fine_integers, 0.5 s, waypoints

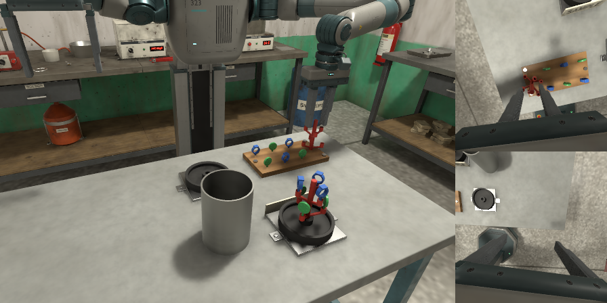R 471 -441 298, 0 0 -100, 0 -100 0, 128. L 526 207 110, 0 0 -100, 0 -100 0, 42. Base. Camera 1206 -315 480, -81 29 -51, 32 95 2
47134,-44061,29791,-31406,-7,35,12800,52632,20665,11018,-31403,76,47,4177,0,0,0

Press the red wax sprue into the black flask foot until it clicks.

47139,-44059,29790,-31414,-8,19,12800,52627,20689,11472,-31407,75,36,15,1,-16,-3
